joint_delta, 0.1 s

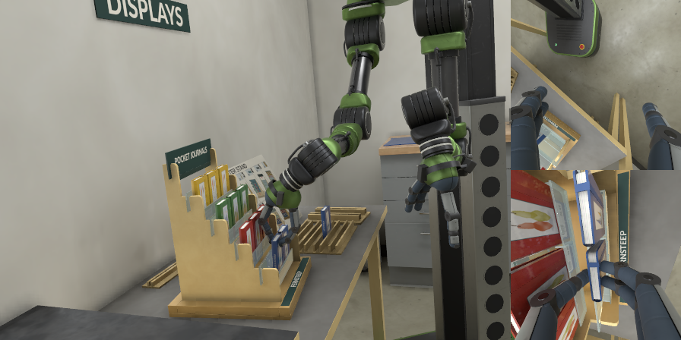R joints -52 37 52 -53 -80 -95, 555 197 139, 21 -10 -97, -87 44 -23, 10, tips 0 -13 145, 12 13 145, -12 13 145. L joints 49 -6 129 -16 -103 -145, 281 463 206, 0 -26 -97, 0 97 -26, 126, tips 0 75 145, 12 -74 147, -12 -74 147. Torso joints 662. Base. Camera 793 1304 504, -18 -97 -16, -97 20 -11

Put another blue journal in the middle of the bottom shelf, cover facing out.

R500500499498501502490t500507497i500495498m500495498 B500500500
